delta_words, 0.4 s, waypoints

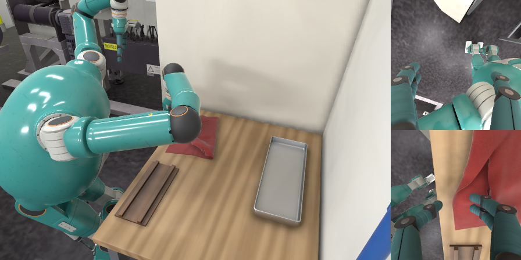R -68 668 885, 0 100 0, 95 0 -30, 49, tips 0 -33 145, 12 32 146, -12 33 147. L -312 484 1187, -10 99 -3, 14 -1 -99, 126, tips 0 75 145, 12 -74 147, -12 -74 147. Base. Camera 1583, 1 60 80, 100 -1 0

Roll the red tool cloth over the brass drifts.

R left 2 down 18 near 1 tipaway 0 close 23t500510498i500491499m500490499 L right 0 B500500500
